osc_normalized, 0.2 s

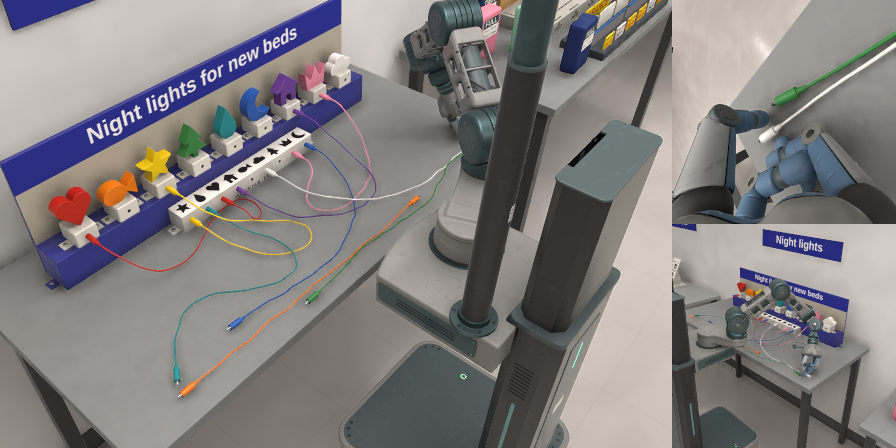R 330 -482 4, -45 -28 -85, 88 1 -47, 19, tips 0 -39 157, -16 0 128, 0 -1 144, 22 0 96. Base. Camera -391 924 1056, 49 -56 -67, -75 -66 0

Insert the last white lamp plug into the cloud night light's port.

[0.000, -0.005, -0.001, 0.000, 0.000, 0.000, 0.96, 0.000, 0.000, 0.000, 0.000, 0.000, 0.000, 0.000, 0.000, 0.000, 0.000, 0.000, 0.000, 0.000, 0.000, 0.000]
